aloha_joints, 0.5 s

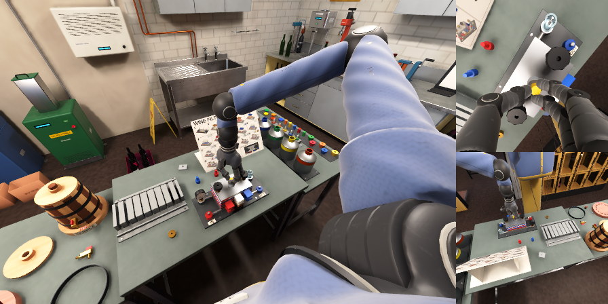R joints 111 52 -122 131 -72 1 -45, 554 -298 159, -4 -2 -100, -86 -50 4, 1, tips 0 -11 175, 15 17 177, -15 9 175. Torso joints 789. Base. Camera 127 -48 772, 65 -36 -67, -49 -87 0
[1.931, 0.913, -2.138, 2.280, -1.256, 0.014, -0.794, 0.01, 0.000, -0.011, 0.175, 0.015, 0.017, 0.177, -0.015, 0.009, 0.175, 0.789, 0.000, 0.000, 0.000]

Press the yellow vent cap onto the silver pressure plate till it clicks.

[1.910, 0.913, -2.144, 2.273, -1.244, -0.006, -0.801, 0.00, 0.000, 0.016, 0.159, 0.015, -0.007, 0.167, -0.015, -0.007, 0.169, 0.788, 0.000, 0.000, 0.000]
